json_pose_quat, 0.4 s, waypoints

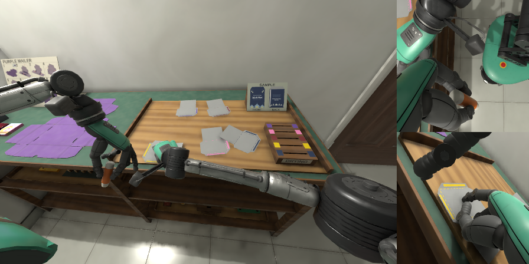R 454 281 760, 17 19 -97, 64 72 26, 0, tips 33 78 95, 28 111 121, 5 40 64, -10 38 59, -22 37 55. L 305 335 894, -59 20 -79, -48 70 53, 12, tips 15 -31 124, 21 -59 126, 4 -58 125, -15 -116 120, -15 -29 89. Base. Head 18 29. Camera 190 28 1204, 69 27 -67, 30 -95 -7
{"right": {"position": [0.454, 0.281, 0.760], "rotation": [0.046, 0.354, 0.926, 0.121], "gripper": 0.000, "thumb": [0.033, 0.078, 0.095], "index": [0.028, 0.111, 0.121], "middle": [0.005, 0.040, 0.064], "ring": [-0.010, 0.038, 0.059], "little": [-0.022, 0.037, 0.055]}, "left": {"position": [0.305, 0.335, 0.894], "rotation": [0.255, 0.329, -0.886, -0.205], "gripper": 0.012, "thumb": [0.015, -0.031, 0.124], "index": [0.021, -0.059, 0.126], "middle": [0.004, -0.058, 0.125], "ring": [-0.015, -0.116, 0.120], "little": [-0.015, -0.029, 0.089]}, "base": [0.000, 0.000, 0.000], "head": [0.315, 0.511]}

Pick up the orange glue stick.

{"right": {"position": [0.453, 0.282, 0.791], "rotation": [0.044, 0.352, 0.928, 0.115], "index": [0.029, 0.107, 0.122]}, "left": {"position": [0.306, 0.335, 0.893], "gripper": 0.000, "thumb": [0.017, -0.044, 0.121], "index": [0.021, -0.051, 0.124], "middle": [0.004, -0.053, 0.123], "little": [-0.015, -0.029, 0.088]}}
